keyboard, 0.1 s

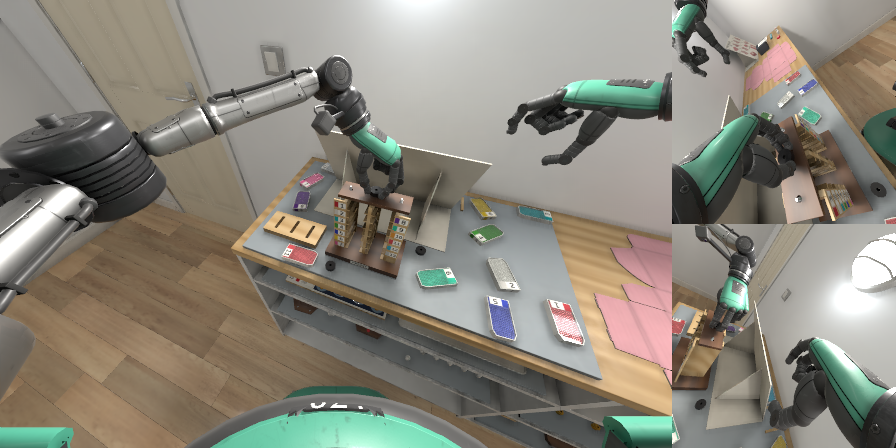R 340 198 368, -22 94 28, -60 -35 72, 41, tips 15 9 117, 15 86 118, 6 44 75, -10 40 66, -22 39 59. L 85 308 382, -1 100 0, -97 -1 25, 17, tips 16 -32 124, 24 -62 126, 6 -67 125, -9 -40 58, -21 -40 53. Base. Head 0 45. Camera 538, 0 74 67, 100 0 0

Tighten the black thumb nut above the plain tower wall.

L> w1 e8 x15
